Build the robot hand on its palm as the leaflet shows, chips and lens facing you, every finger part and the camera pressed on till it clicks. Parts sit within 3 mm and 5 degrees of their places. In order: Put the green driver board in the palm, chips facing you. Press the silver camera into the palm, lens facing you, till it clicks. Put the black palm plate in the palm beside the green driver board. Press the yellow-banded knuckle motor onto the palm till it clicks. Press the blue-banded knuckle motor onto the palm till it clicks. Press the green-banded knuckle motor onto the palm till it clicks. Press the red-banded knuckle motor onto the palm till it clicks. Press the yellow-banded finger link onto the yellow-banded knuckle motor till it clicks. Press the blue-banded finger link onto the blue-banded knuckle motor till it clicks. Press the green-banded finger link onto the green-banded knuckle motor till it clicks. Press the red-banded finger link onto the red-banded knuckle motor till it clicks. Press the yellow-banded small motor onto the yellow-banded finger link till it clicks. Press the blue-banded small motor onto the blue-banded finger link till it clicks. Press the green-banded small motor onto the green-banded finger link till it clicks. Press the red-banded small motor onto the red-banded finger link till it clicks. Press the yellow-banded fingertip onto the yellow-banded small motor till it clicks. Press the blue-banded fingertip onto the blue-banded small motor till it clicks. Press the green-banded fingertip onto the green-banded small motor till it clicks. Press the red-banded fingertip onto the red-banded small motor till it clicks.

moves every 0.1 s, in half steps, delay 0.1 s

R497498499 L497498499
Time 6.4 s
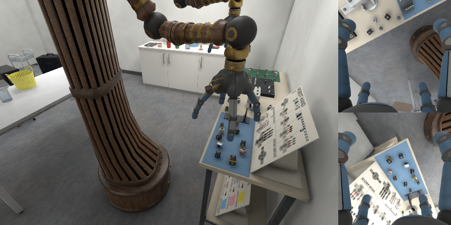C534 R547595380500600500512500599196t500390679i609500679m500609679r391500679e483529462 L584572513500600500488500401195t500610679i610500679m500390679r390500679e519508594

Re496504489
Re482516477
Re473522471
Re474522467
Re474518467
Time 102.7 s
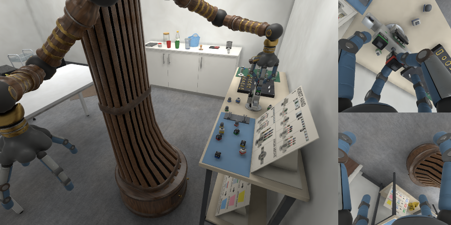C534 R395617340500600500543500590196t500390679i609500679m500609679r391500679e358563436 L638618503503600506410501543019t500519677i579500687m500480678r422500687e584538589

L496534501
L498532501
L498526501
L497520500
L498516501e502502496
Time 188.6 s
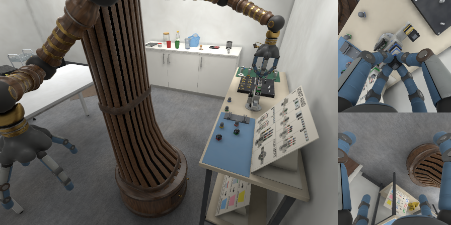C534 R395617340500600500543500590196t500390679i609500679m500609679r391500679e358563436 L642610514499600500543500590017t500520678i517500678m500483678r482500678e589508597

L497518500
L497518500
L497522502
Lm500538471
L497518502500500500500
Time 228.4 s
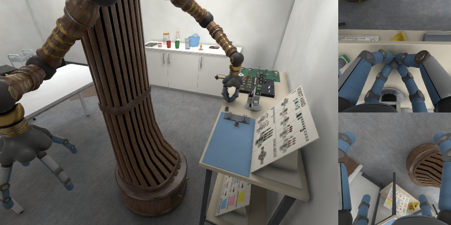C534 R395617340500600500543500590196t500390679i609500679m500609679r391500679e358563436 L602660524500600500464500593017t500517679i518500680m500480679r480500679e565542609

Lt500494497i490500495m500507496r508500496
L500498500t500484489i475500484m500522485r524500485
L499484498t500474482i463500473m500534474r537500474
L499466498t500473480i460500469m500538471r539500470
L502442499500498500500t500474482m500537472
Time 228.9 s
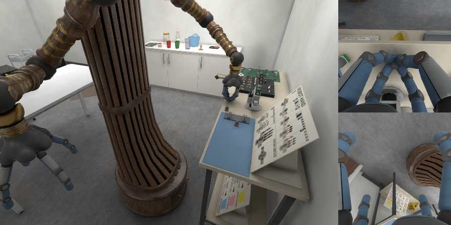C534 R395617340500600500543500590196t500390679i609500679m500609679r391500679e358563436 L603658524500600500464500593012t500514678i516500679m500483678r482500678e565542609

L506422498500494500500r538500471e512456516
L521408494500488500500
L536404491500482500500
L546404488500476503500
L552408486500470503500
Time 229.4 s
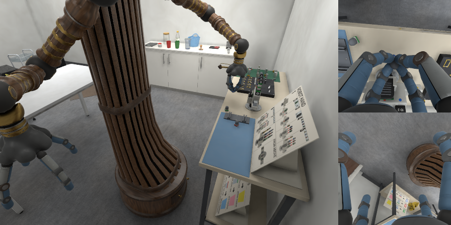C534 R395617340500600500543500590196t500390679i609500679m500609679r391500679e358563436 L606640523501600500458500591011t500513678i516500678m500483678r482500678e568532612

L555412483500468500500
L559416485500468500500e532466483
L561420484500466500500
L564422482500464500500
L567424482500464500500
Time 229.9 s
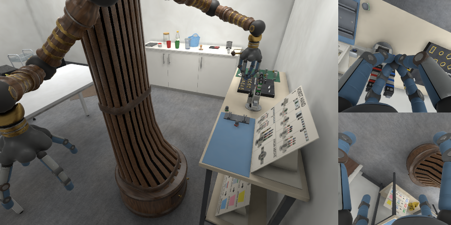C534 R395617340500600500543500590196t500390679i609500679m500609679r391500679e358563436 L621615519500600500434500575011t500513678i516500678m500483678r482500678e575523609

L567430482500462500500
L561446484502466499500e535476466
L552466486502472499500e528482471
L533490490499480498500e516496481
L513510498499490498500
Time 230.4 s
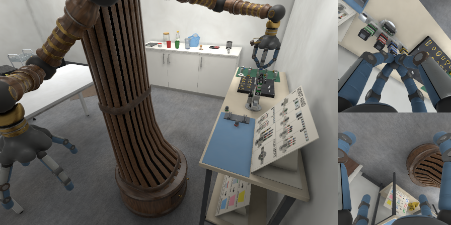C534 R395617340500600500543500590196t500390679i609500679m500609679r391500679e358563436 L639598515499600501413499549011t500513678i516500678m500483678r482500678e584517600

L503510500
hold
hold
hold
L494510502500500497500
